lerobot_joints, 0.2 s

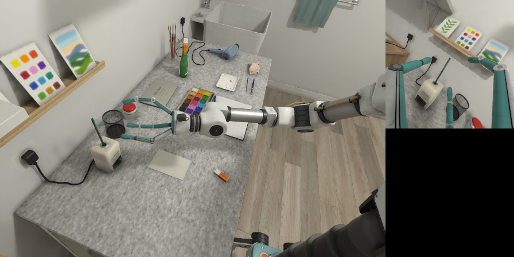R joints 17 31 -23 90 -138 3 -100, 740 -131 234, 94 34 2, 34 -94 4, 108, tips 0 -61 200, 52 30 200, -52 30 200. Torso joints 401. Camera 449 303 749, 12 -68 -73, -96 -27 10
{"j1.pos": 16.8, "j2.pos": 31.0, "j3.pos": -22.6, "j4.pos": 90.3, "j5.pos": -138.2, "j6.pos": 2.8, "j7.pos": -99.9, "grip.pos": 62, "thumb_x.pos": 0.0, "thumb_y.pos": -60.5, "thumb_z.pos": 199.6, "index_x.pos": 52.4, "index_y.pos": 30.4, "index_z.pos": 199.7, "middle_x.pos": -52.3, "middle_y.pos": 30.3, "middle_z.pos": 199.5, "t1.pos": 401.3}

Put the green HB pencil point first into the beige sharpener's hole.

{"done": true}
